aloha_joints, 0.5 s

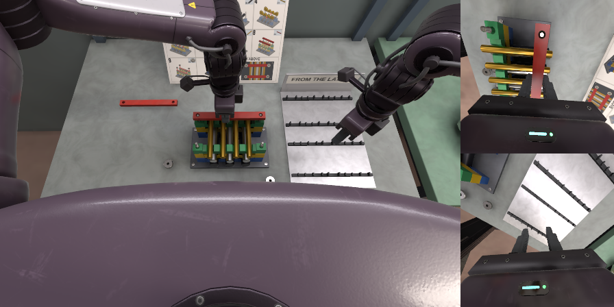R joints 116 71 -126 126 -75 0 -78, 367 -296 169, 0 0 -100, 65 -76 0, 36. L joints 97 12 -111 94 -70 5 81, 451 12 134, 0 0 -100, 100 1 0, 21. Torso joints 841. Base. Head 0 68. Camera 113 -2 671, 37 0 -93, 0 -100 0
[1.695, 0.218, -1.944, 1.634, -1.216, 0.092, 1.416, 0.19, 2.023, 1.231, -2.207, 2.199, -1.315, -0.007, -1.354, 0.33, 0.841, 0.000, 0.000, 0.000, -0.001, 1.185]

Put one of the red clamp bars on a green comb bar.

[1.673, 0.211, -1.956, 1.617, -1.200, 0.075, 1.409, 0.00, 2.023, 1.231, -2.207, 2.199, -1.315, -0.007, -1.354, 0.33, 0.841, 0.000, 0.000, 0.000, -0.001, 1.185]
